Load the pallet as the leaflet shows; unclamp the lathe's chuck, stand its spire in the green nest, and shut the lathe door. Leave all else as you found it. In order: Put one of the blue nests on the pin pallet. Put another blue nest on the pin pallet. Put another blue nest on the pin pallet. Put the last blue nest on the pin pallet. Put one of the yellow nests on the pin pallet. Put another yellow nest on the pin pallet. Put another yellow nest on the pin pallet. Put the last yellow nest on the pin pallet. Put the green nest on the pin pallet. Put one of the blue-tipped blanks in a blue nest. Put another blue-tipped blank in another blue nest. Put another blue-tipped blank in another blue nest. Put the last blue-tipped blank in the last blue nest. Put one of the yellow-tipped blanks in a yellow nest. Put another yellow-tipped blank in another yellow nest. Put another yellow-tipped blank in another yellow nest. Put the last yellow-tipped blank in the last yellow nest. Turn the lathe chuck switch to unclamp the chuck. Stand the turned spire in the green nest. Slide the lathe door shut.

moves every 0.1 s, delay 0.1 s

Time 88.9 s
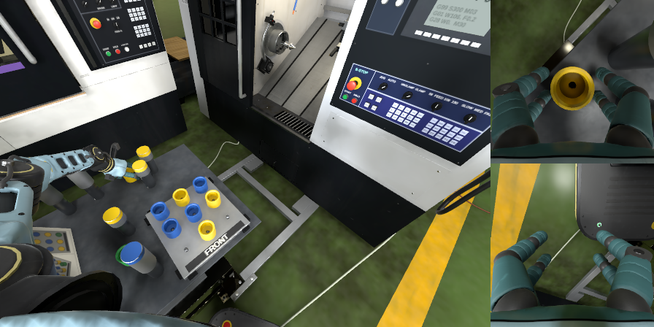C548 R561747225500600500404500529063t519460631i519540631m481540631r481460631e575617224 L379662383503590544600500494060t519538631i519462631m481461631r481538631e398569299 E517549

hold
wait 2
Lt500488500i500512500m500512500r500488500
hold
Lt500488500i500512500m500512500r500488500
Lt500489500i500512500m500504500r500501500
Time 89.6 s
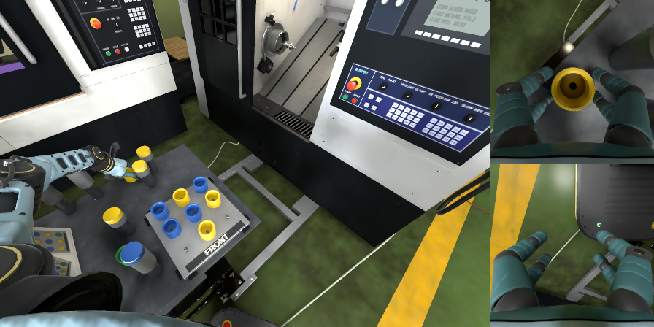C548 R561747225500600500404500529063t519460631i519540631m481540631r481460631e575617224 L379662383503590544600500494049t519532631i519467631m481466631r481534631e399569300 E517549

Lt500498499i500504499m500506499r500495499
Lt500494498i500511497m500515497r500485497
Lt500491496i500514495m500519495r500480495
Lr500482496
hold
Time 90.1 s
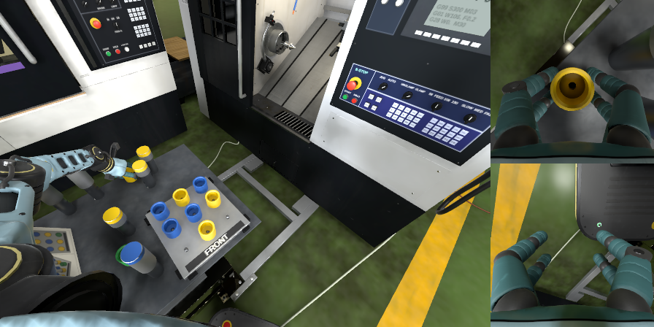C548 R561747225500600500404500529063t519460631i519540631m481540631r481460631e575617224 L379662383503590544600500494034t519525630i519475631m481470631r481529631e399569300 E517549

Lt500492498
hold
hold
L501486499
L501472499
L501453498500499500500
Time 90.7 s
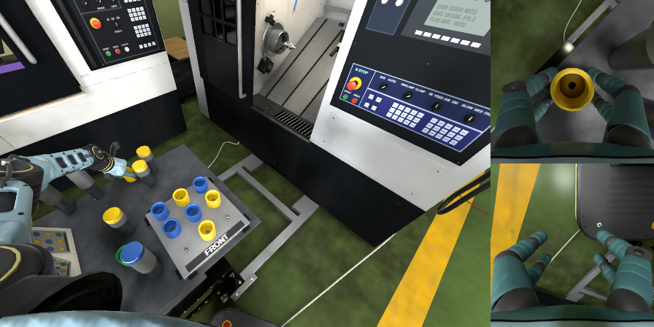C548 R561747224500600500404500529063t519460631i519540631m481540631r481460631e575617224 L379660383503590544600500494033t519525630i519475630m481471631r481530631e398568299 E517549

L502440496
L505431493500497500500t499491498i500515496m500519495r500480495
L509429490500494500500t499489497i500517495m500522494r500478494
L516431484500489499500t500487497i500519494m500524493r500476493
L522436478499485499500
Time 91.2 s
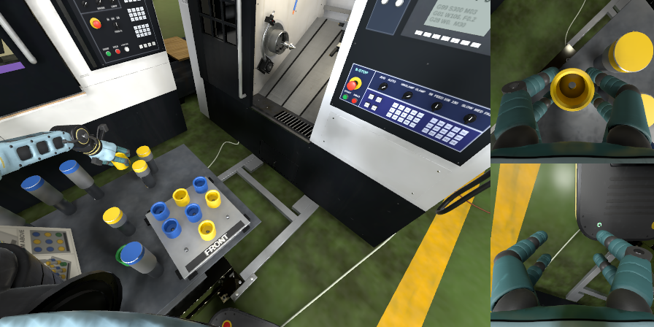C548 R561747224500600500404500529063t519460631i519540631m481540631r481460631e575617224 L380639382501590544600500497033t519525630i519475630m481471631r481529631e389555290 E517549

L528447472499480500500
L531460468500477500500m500524492
L533475466500475500500
L534487465500475500500
L535497465499475500500
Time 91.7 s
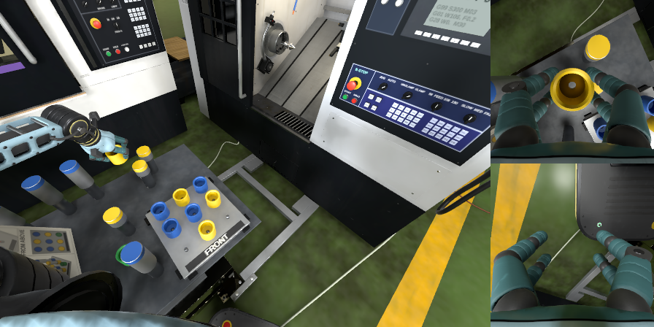C548 R561747225500600500404500529063t519460631i519540631m481540631r481460631e575617224 L390620372490590542597500524033t519524630i519475630m481471631r481529631e382551276 E517549

L535503465499474500500
L536507465499474500500
L536509464499474499500
L535510464499475499500
L535510464500475500500
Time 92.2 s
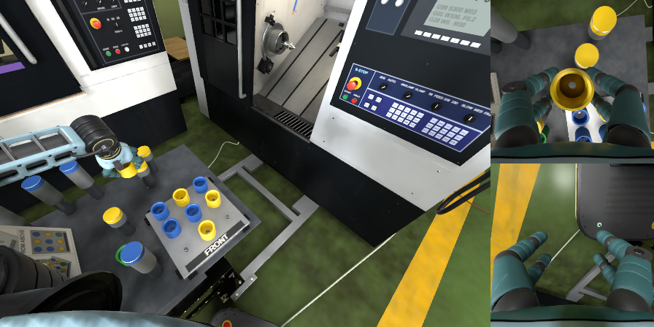C548 R561747225500600500404500529063t519460631i519540631m481540631r481460631e574617224 L405621357475590535581500559033t519524630i519475630m481471631r481529631e381551274 E517549

L535510464499474500500
L535510464499474500500
L536511465499474500500
L536512465499475500500
L535512464499475500500
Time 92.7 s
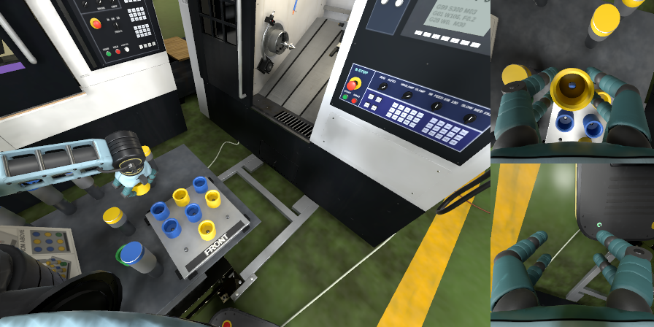C548 R561747225500600500404500529063t519460631i519540631m481540631r481460631e574617224 L418625343465590524555499583033t519524630i519475630m481471631r481529631e383552280 E517549

L535513464499474499500e515504531
L534513464499474499500
L535513465499474500500
L534515464499474500500
L535516464499474500500
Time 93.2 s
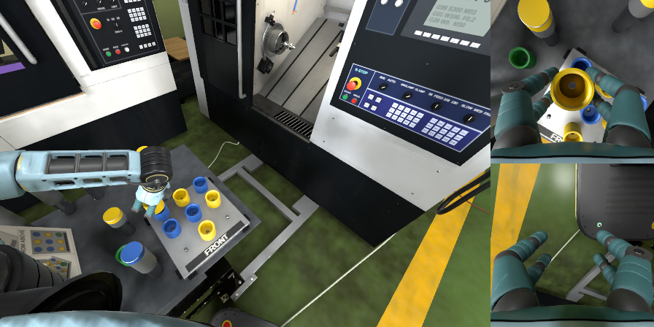C548 R561747225500600500404500529063t519460631i519540631m481540631r481460631e574617224 L430630330460591512527499596033t519524630i519475630m481471631r481529631e389554291 E517549

L534518464499475499500
L534519464499475499500t499488496m501524492r501476492
L534522464499475499500
L533525465499475499500
L530529469499477500500e526518520
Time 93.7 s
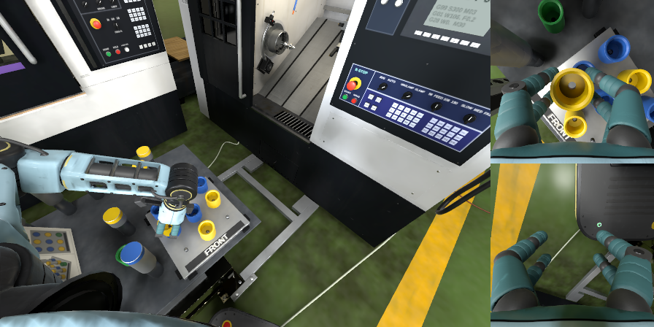C548 R561747225500600500404500529063t519460631i519540631m481540631r481460631e574617224 L445639315458591496488499599033t519524630i519475630m481471631r481529631e398559302 E517549

L526531473500481500500e523518516
L518530481500487500500e518516511
L511526488500492499500e512512506
L504517494
hold
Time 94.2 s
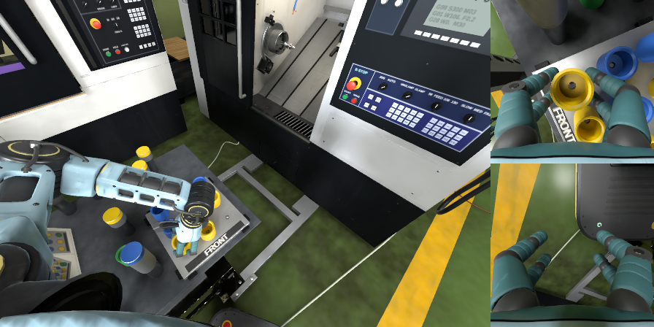C548 R561747225500600500404500529063t519460631i519540631m481540631r481460631e573617224 L453651306460591487467499594033t519524630i519475630m481471631r481529631e407566308 E517549

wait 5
L500500499
hold
hold
L499503499500500498500
L499506499500500497500
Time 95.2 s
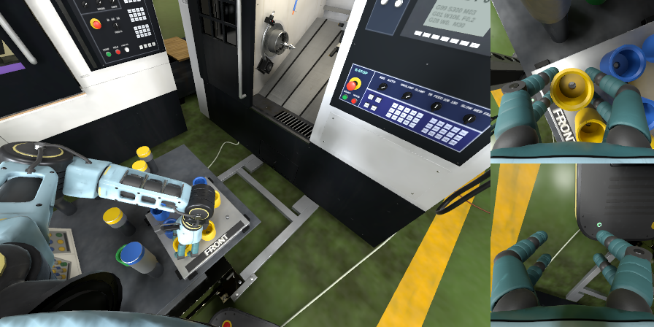C548 R561748225500600500404500529063t519460631i519540631m481540631r481460631e573617224 L454652306461591486466500594033t519524630i519475630m481471631r481529631e408567309 E517549

L498510499
L499513499
L500514499
L500514499
L500509499501500499500
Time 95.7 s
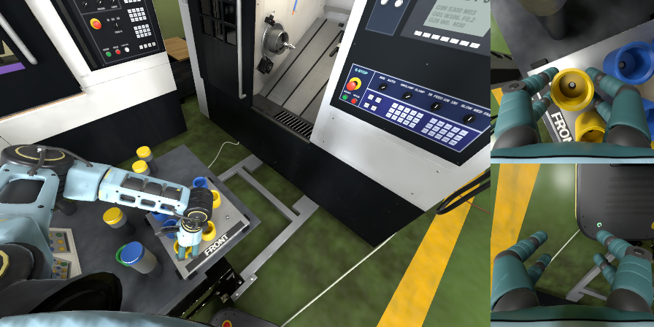C548 R561748225500600500404500529063t519460631i519540631m481540631r481460631e573617224 L453657306463592486466501594033t519524630i519475630m481471631r481529631e407568308 E517549

L500505498t499489497i501519493m501524492r501476492
Li501520493m501524492r501476492
Li501519494m501525492r501476492
Lt500489497i501519494m501524492r501476492
hold
L500501499t500494499i501510498m501513497r501488497
L500500499t499500500i500499500m500499500r500499500
Lt500502500i500498500m500498500r500502500
Lt500504500i500496500m500496500r500504500
Lt500512500i500489500m500491500r500510500
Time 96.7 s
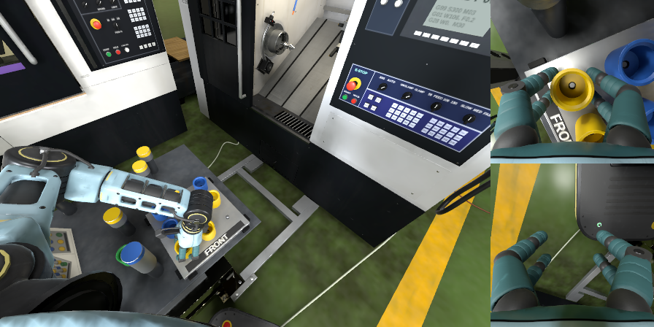C548 R561748225500600500404500529063t519460631i519540631m481540631r481460631e573617224 L453659306464592487466500594035t519525630i519474630m481469631r481530631e407569308 E517549

L500499499t500513500i500487500m500490500r500511500
Lt500508500i500491500m500495500r500505500
Lm500499500
L500498499r500498500
L500489499t500500501i500500501m500501500
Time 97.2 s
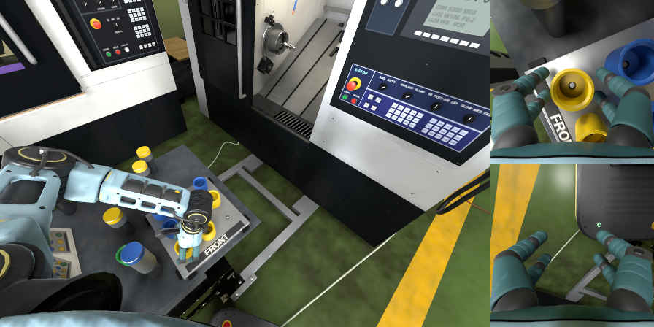C548 R561748225500600500404500529063t519460631i519540631m481540631r481460631e573617224 L453659306464592487466500594060t519538630i519462630m481461631r481540631e407569308 E517549

L500477499
L500460499
L500445499
L500435499
L500429499
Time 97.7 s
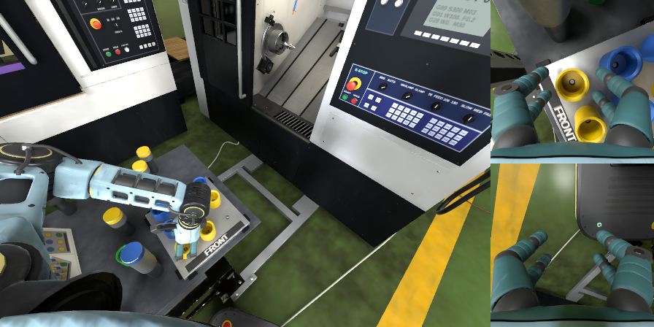C548 R561748225500600500404500529063t519460631i519540631m481540631r481460631e573617224 L453648306464592487466500594060t519538631i519462631m481461631r481538631e404565306 E517549

L500427499499500501500
L500428499e491474496
L500435499
L500446499
L500464498
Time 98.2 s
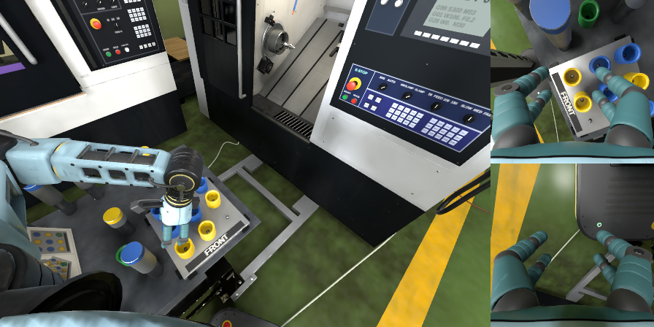C548 R561748225500600500404500529063t519460631i519540631m481540631r481460631e573617224 L453620306465593487466500594060t519538631i519462631m481462631r481538631e399555304 E517549

hold
hold
L500498499
hold
hold
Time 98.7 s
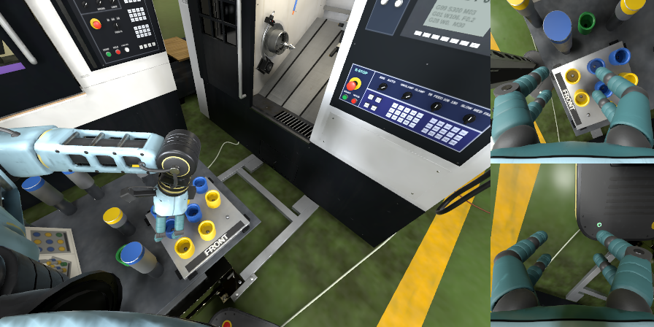C548 R561747225500600500404500529063t519460631i519540631m481540631r481460631e573617224 L453611306464592486466501594060t519538631i519462631m481462631r481538631e398552303 E517549

B498503505
B493512518
B485524536
B479534552
B475538560
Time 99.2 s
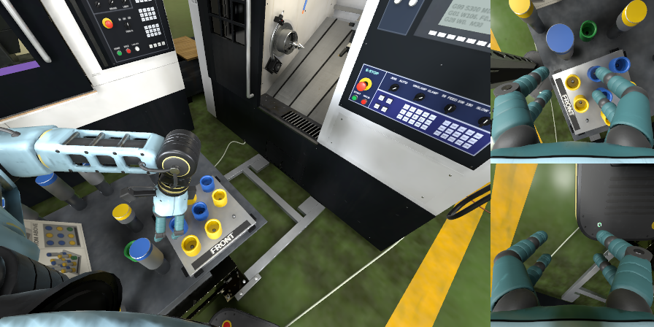C548 R559748224499600500404499529063t519460631i519540631m481540631r481460631e570617223 L452611306463592486466501594060t519538631i519462631m481462631r481538631e395552302 E517549

B475538560
B479533551
B486523536
B494510516
hold
